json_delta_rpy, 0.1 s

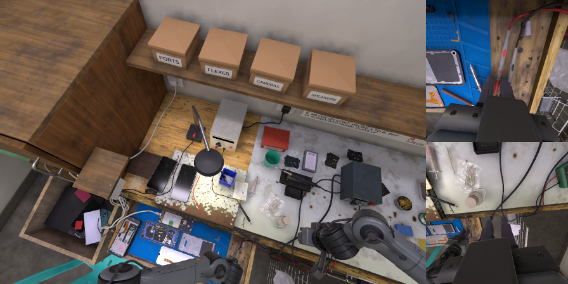R 171 -323 965, 1 0 -100, -32 -95 0, 20. L 86 -54 734, -1 0 -100, -55 -83 1, 19. Base. Head -6 66. Camera 219 -6 1749, 41 -4 -91, -10 -99 0

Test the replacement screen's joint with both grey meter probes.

{"left": {"position": {"x": -0.3, "y": -0.4, "z": -1.6}}}
